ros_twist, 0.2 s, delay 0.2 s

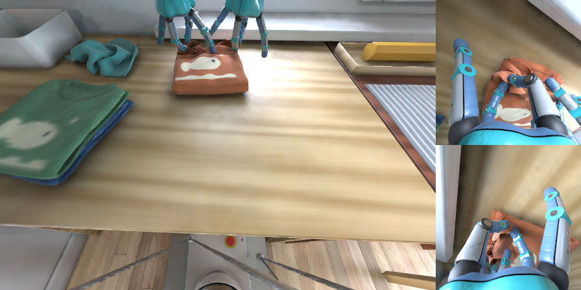R 599 -50 42, 11 8 -99, -93 35 -8, 1, tips 0 -5 120, 76 0 122, 0 8 121, -83 0 119. L 598 86 40, 9 -8 -99, 93 -36 12, 1, tips 0 6 121, 82 0 119, 0 -8 120, -76 0 121. Base. Head 0 56. Camera 148 0 237, 56 0 -83, 0 -100 0

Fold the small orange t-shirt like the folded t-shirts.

right_twist: {linear: {x: 0.004, y: 0.000, z: -0.001}, angular: {x: 0.01, y: -0.01, z: 0.02}}
right_gripper: {position: 0.000}
right_thumb: {thumb_x: 0.000, thumb_y: 0.000, thumb_z: 0.000}
right_index: {index_x: 0.000, index_y: 0.000, index_z: 0.000}
right_middle: {middle_x: 0.000, middle_y: 0.000, middle_z: 0.000}
right_ring: {ring_x: 0.000, ring_y: 0.000, ring_z: 0.000}
left_twist: {linear: {x: 0.000, y: 0.000, z: 0.000}, angular: {x: 0.00, y: -0.02, z: 0.01}}
left_gripper: {position: 0.000}
left_thumb: {thumb_x: 0.000, thumb_y: 0.000, thumb_z: 0.000}
left_index: {index_x: 0.000, index_y: 0.000, index_z: 0.000}
left_middle: {middle_x: 0.000, middle_y: 0.000, middle_z: 0.000}
left_ring: {ring_x: 0.000, ring_y: 0.000, ring_z: 0.000}
cmd_vel: {linear: {x: 0.000, y: 0.000}, angular: {z: 0.00}}
head: {pan: 0.00, tilt: 0.00}
